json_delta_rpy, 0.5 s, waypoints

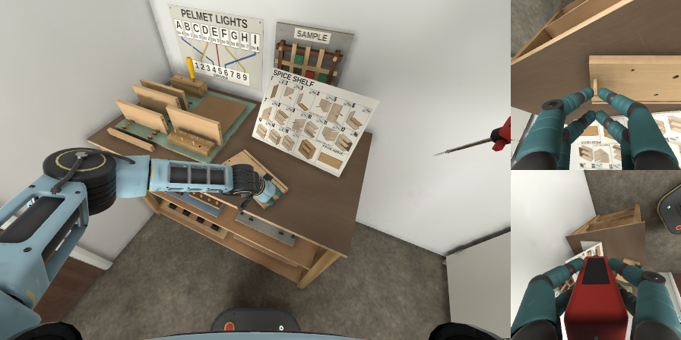R 348 -403 485, 47 0 -88, -68 64 -36, 30, tips 19 -22 130, 19 24 130, -19 26 130, -19 -25 130. L 504 -59 59, 36 -41 -84, 77 64 1, 4, tips 19 10 131, 19 -10 131, -19 -6 131, -19 6 131. Base. Head 0 52. Camera 128 -2 665, 62 0 -79, 0 -100 0

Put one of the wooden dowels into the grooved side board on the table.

{"right": {"position": {"x": -0.4, "y": 0.1, "z": 0.2}, "rotation": {"roll": -0.2, "pitch": -0.1, "yaw": 0.4}, "grip": 0.14, "thumb": {"thumb_x": -1.0, "thumb_y": 35.0, "thumb_z": -17.9}, "index": {"index_x": 2.0, "index_y": -52.0, "index_z": -41.0}, "middle": {"middle_x": 2.0, "middle_y": -54.0, "middle_z": -47.0}, "ring": {"ring_x": 2.0, "ring_y": 53.0, "ring_z": -49.0}}, "left": {"position": {"x": 0.0, "y": 0.0, "z": -4.0}, "rotation": {"roll": -0.5, "pitch": 0.4, "yaw": 0.0}, "grip": 0.00, "thumb": {"thumb_x": 0.0, "thumb_y": -5.1, "thumb_z": -1.3}, "index": {"index_x": -1.0, "index_y": 7.3, "index_z": -3.0}, "middle": {"middle_x": 0.0, "middle_y": 3.3, "middle_z": -1.3}, "ring": {"ring_x": 0.0, "ring_y": -3.3, "ring_z": -1.3}}, "base": {"forward": 0.0, "left": -0.5, "turn_left": 0.0}, "head": {"pan": -0.2, "tilt": 0.0}}
